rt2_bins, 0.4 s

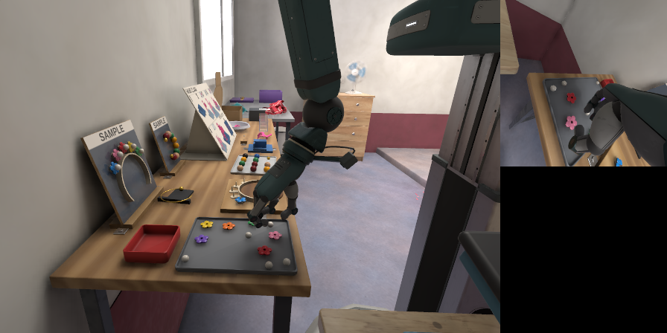R 368 183 36, 0 -13 -99, 78 62 -8, 17, tips 17 24 106, 17 70 108, 6 43 74. Base. Camera 340 659 327, 15 -93 -34, -99 -17 1

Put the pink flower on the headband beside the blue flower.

0 128 128 120 128 128 128 209 128 128 128 128 128 128 128 128 128 128 128 128
